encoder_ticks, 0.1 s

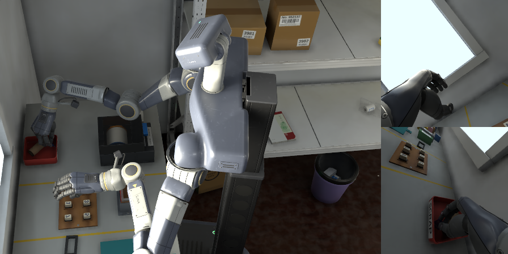R joints 2 56 10 35 27 -85 -82, 635 -146 40, 0 -2 -100, 29 96 -2, 0, tips 15 39 124, 24 54 125, 6 54 125, -10 43 56, -22 42 51. L joints 67 56 -117 131 -29 -84 84, 468 197 202, 63 13 -76, -75 -16 -64, 40, tips 15 -19 124, 21 -74 125, 4 -74 125, -12 -75 122, -27 -77 109. Torso joints 588. Base. Camera 80 1133 1549, 0 -69 -72, -99 -8 7
2067,2688,2165,2450,2357,1077,1115,0,15,39,124,24,54,125,6,54,125,-10,43,56,-22,42,51,2815,2689,716,3543,1723,1095,2999,40,15,-19,124,21,-74,125,4,-74,125,-12,-75,122,-27,-77,109,588,0,0,2048

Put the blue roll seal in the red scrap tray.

2055,2693,2164,2421,2357,1105,1115,8,15,35,124,24,59,125,6,59,125,-11,42,57,-22,41,53,2814,2689,716,3543,1724,1096,2999,40,15,-19,124,21,-74,125,4,-74,125,-12,-75,122,-27,-77,109,588,0,0,2048
